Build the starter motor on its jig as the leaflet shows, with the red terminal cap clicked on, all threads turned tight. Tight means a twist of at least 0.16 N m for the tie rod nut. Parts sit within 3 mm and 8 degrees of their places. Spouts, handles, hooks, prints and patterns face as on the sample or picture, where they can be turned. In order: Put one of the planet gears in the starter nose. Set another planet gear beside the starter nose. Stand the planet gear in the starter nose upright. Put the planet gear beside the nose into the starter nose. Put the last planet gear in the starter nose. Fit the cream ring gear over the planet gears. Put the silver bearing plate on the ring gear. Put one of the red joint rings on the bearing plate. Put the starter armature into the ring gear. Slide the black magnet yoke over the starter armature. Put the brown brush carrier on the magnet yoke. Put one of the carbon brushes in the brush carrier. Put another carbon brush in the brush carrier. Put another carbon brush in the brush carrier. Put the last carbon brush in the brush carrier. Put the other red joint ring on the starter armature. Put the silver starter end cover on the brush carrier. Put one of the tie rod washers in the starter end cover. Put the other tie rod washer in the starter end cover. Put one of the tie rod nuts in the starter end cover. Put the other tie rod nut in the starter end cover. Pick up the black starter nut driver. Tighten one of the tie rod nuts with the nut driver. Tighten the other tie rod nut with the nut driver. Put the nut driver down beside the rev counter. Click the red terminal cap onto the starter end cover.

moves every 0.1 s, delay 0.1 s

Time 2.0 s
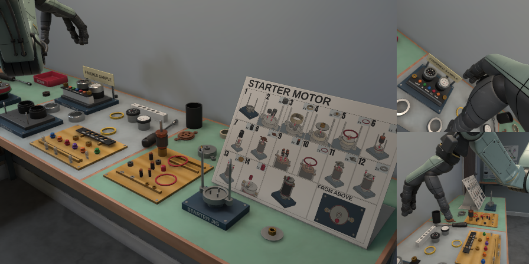C525 R384583593500600500561500579115t519487648i527625649m505626650r484626645e391568495

hold
Rm500498500
Ri497500500m500477498r500488501
Ri495500500m501448482r500451492
Ri493500499m502436455r502430465
Rm502455450r503442438
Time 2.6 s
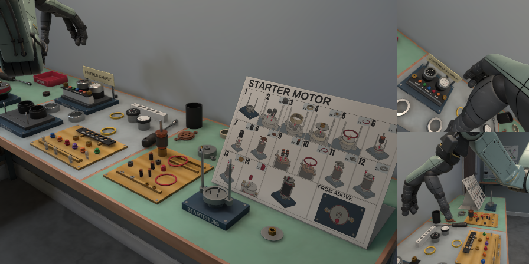C525 R384583593500600500561500579105t519487648i524625649m505598646r484606646e391567495

Rm502481465r503474446
Rm501496487r501495471
Rm500498492r500500491
Ri500501500m500500494
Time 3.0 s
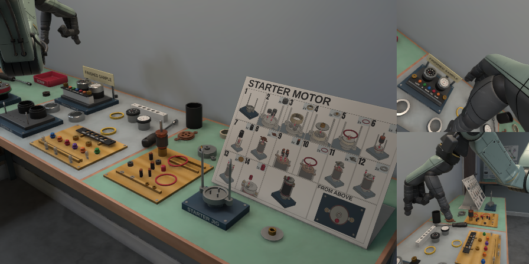C525 R384583593500600500561500579081t520487647i520621650m508553595r486549582e391567495

Rt500503501i500497500m500500496
Rt500507501i500493500
Rt500510501i500491500
Rt500511500i500491500
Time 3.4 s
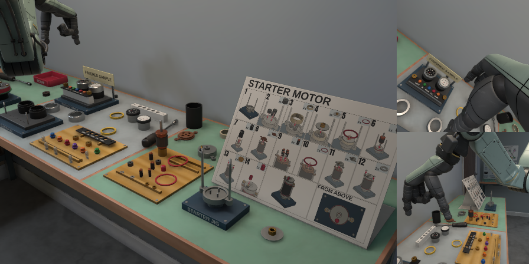C525 R384583593500600500561500579073t520492649i520615650m508553590r486549580e391567495

Rt500510500i500490500
Rt500510500i500490498
Rt500510500i500489492
Rt500510495i501490486
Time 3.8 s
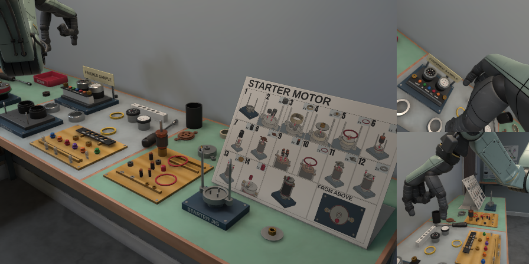C525 R384583593500600500561500579055t520504649i520603650m508553590r486549580e391567495

Rt501511488i502491484
Rt501510484i502492489
Rt501507486i501491495
Rt501507491i501490499
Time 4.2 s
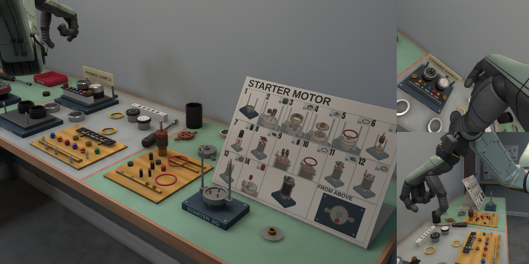C525 R384583593500600500561500579034t521519638i522589632m508553590r486549580e391567495

Rt501508496i501490500
Rt501510498i501495499
Ri500496499
Rt500506500i500498500
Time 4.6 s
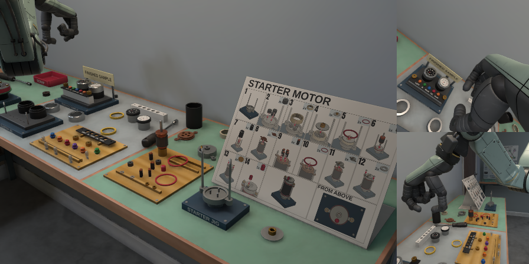C525 R384583593500600500561500579018t522528629i523578631m508553590r486549580e391567495

Rt500501500i500499500
Rt500500499i501495499m500500498r500500499
Rt500499500i500499500m500500499r500499500
Rt500503500m500500501r500500501
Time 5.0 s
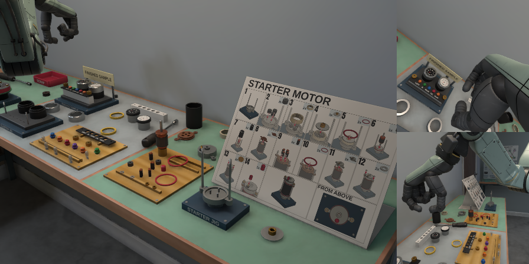C525 R384583593500600500561500579012t522533628i524576630m508553589r486549579e391567495

Rt500502500i500499500m500500501r500500501
Rt501506498i501494498m500500497r500501497
Rt500502500i500501500m500500501r500500499
Rm500500501r500500501
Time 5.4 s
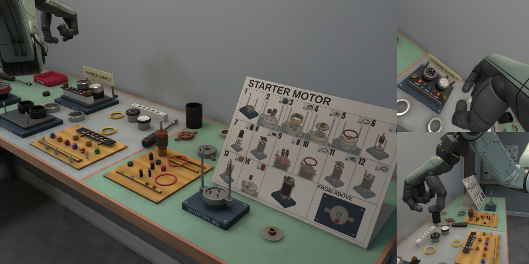C525 R384583593500600500561500579006t523537628i524572629m508552588r486549578e391567495

hold
Rr500500501
hold
B504500500
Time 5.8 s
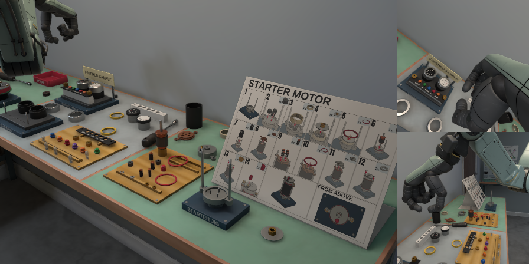C525 R384583593500600500561500579008t522537629i524576630m508552589r486549580e391567495

B515500500
B529500500
B540500500
B547500500
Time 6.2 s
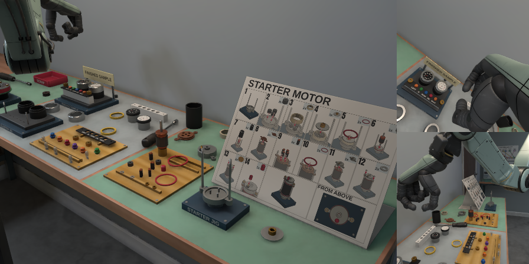C525 R390582602500600500561499579009t522537629i524576630m508552589r486549580e397568503

B549500500
B545500500
B536500500
B524500500
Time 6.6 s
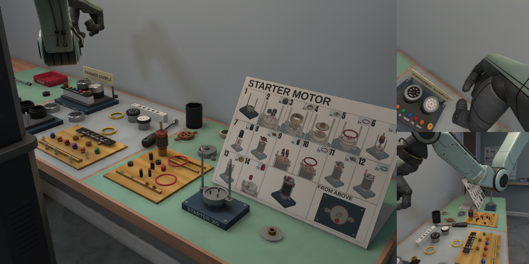C525 R402583617500600500561500579009t522537629i524576630m508552589r486549580e407567516

B510500500
hold
hold
hold
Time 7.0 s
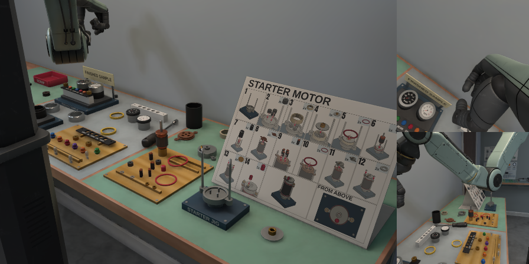C525 R404583620500600500561500579009t522537629i524576630m508552589r486549580e411567521

hold
hold
R501500502500497500500
R501499503499493500500
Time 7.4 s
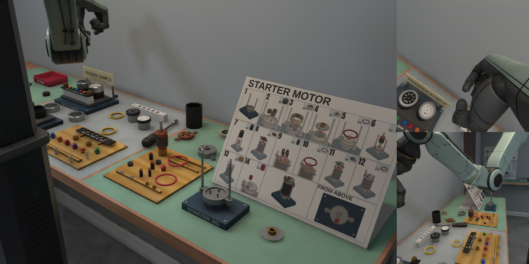C525 R404583620500600500559500581009t522537629i524576630m508552589r486549580e411568521

R503499505499489500500
R504500508499486500500
R505501510498484501500
R505501511498483501500
